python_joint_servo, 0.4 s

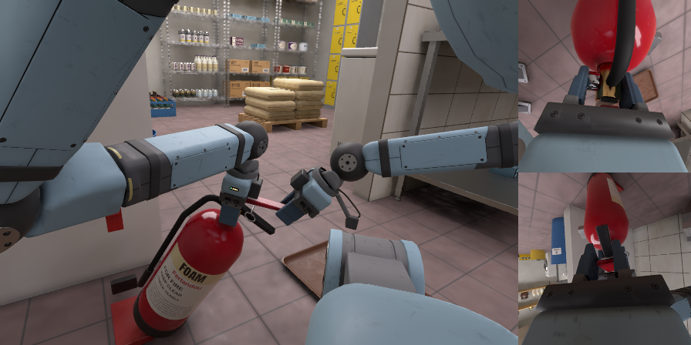R joints 52 -16 -102 62 70 -33 -24, 383 341 420, -9 66 -74, -98 -19 -6, 25. L joints -18 36 -5 115 20 -92 -61, 356 458 409, 3 22 -98, 98 19 8, 48. Torso joints 7. Camera -163 219 719, 88 31 -35, 34 -94 4
right.servo_j([0.902, -0.271, -1.783, 1.090, 1.214, -0.573, -0.415])
right.gripper.move(0.025)
left.servo_j([-0.310, 0.636, -0.081, 2.005, 0.349, -1.609, -1.063])
left.gripper.move(0.048)
torso.move(0.007)

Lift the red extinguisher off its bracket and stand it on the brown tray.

right.servo_j([1.022, -0.269, -1.773, 1.153, 1.293, -0.769, -0.343])
right.gripper.move(0.000)
left.servo_j([-0.252, 0.609, -0.020, 2.023, 0.541, -1.713, -1.092])
left.gripper.move(0.038)
torso.move(0.009)
